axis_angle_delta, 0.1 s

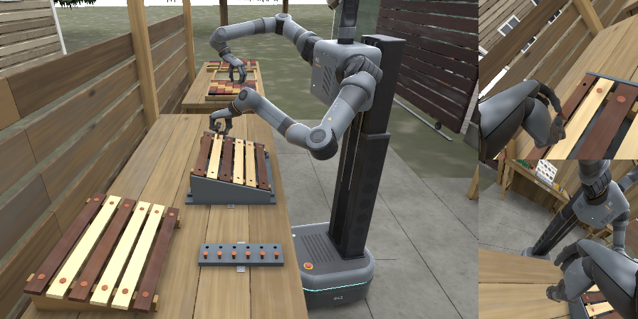R 418 -419 291, 0 1 -100, -77 64 1, 43, tips 17 17 124, 26 77 125, 6 76 125, -15 77 121. L 574 -7 168, 22 -3 -98, -83 53 -20, 1, tips 17 -32 108, 25 -56 109, 6 -44 67, -13 -42 59. Base. Camera 692 1239 702, -15 -87 -47, -99 17 -1

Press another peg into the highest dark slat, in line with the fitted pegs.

right position: 0.0 0.0 0.0; rotation: 0.94 0.34 -0.09 0.1; thumb: 0.0 0.0 0.0; index: 0.0 0.0 0.0; ring: 0.0 0.0 0.0
left position: 1.2 -5.3 0.3; rotation: 0.02 -0.18 -0.98 2.8; gripper: 0.0; thumb: 0.2 -0.4 -0.1; index: 0.0 0.3 -0.1; middle: 0.0 0.0 0.0; ring: 0.0 0.0 -0.1
base: 0.0 0.0 0.0
